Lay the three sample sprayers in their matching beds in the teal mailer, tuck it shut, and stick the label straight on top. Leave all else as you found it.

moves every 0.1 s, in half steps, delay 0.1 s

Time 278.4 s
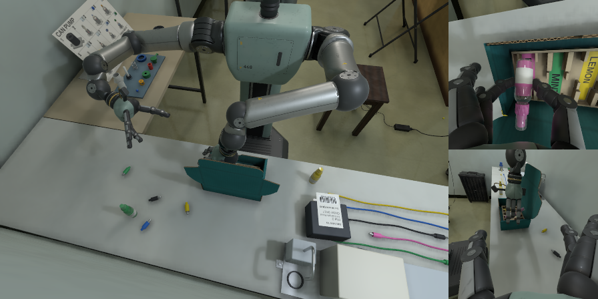C559 R431656367583530452457478412126t500424645i523603629m500574647r477603629e392647477 L489694347477597509590525465023t500522644i523423645m500481646r477422645e577608357

L507526507503494508500
L506518508502490507500
L504512510503488506500
L504510507504486504500
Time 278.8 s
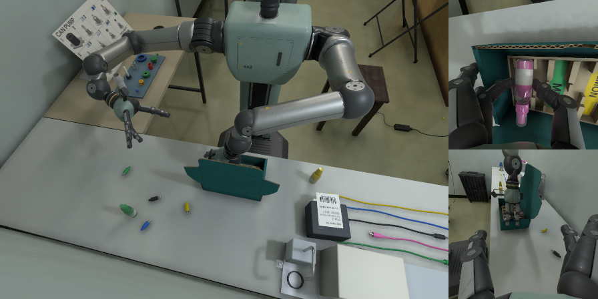C559 R431656367583530452457478412126t500424645i523603629m500574647r477603629e392647477 L490700348471595509591531472023t500522644i523423645m500481646r477422645e583615355

L504508504503486503500e504506499
L501504501501490501500
L500502503501492501500
hold
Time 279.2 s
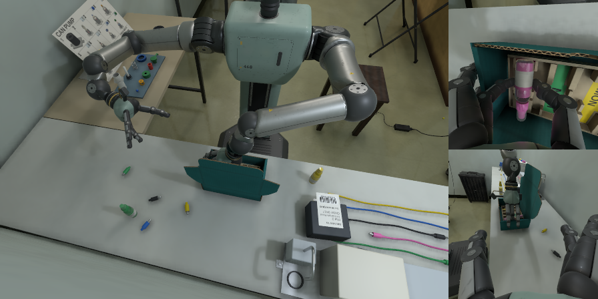C559 R431656367583530452457478412126t500424645i523603629m500574647r477603629e392647477 L490701348469595509592533480023t500522644i523423645m500481646r477422645e585616354

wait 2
Lt500494498m500509497
Lt500501500m500501500
Lm500499500
Lt500501500
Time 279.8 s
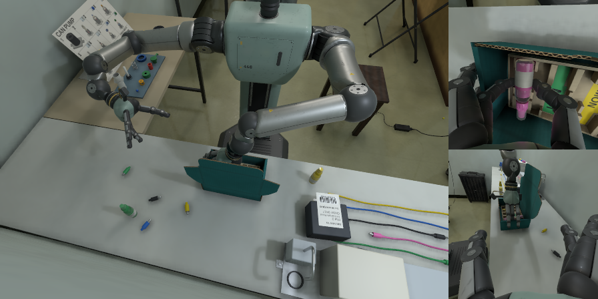C559 R431656367583530452457478412126t500424645i523603629m500574647r477603629e392647477 L490701348468594509593533481026t500523644i523423645m500480646r477422645e585616354

Lm500499500
Lt500501500i500498499m500499500r500498499
Lt500503500i500497499m500497500r500497499
hold
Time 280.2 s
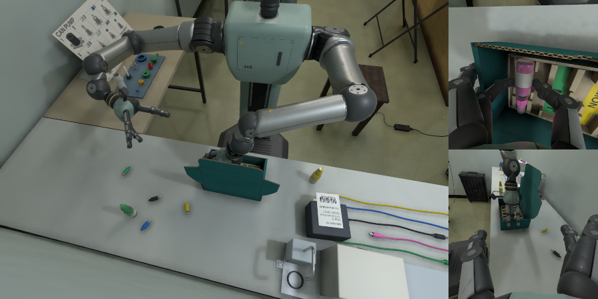C559 R431656367583530452457478412126t500424645i523603629m500574647r477603629e392647477 L490701348468594509593533481028t500524644i523423645m500478646r477422645e585616354

Lt500503500
Lt500503500
L504492501
L506482500
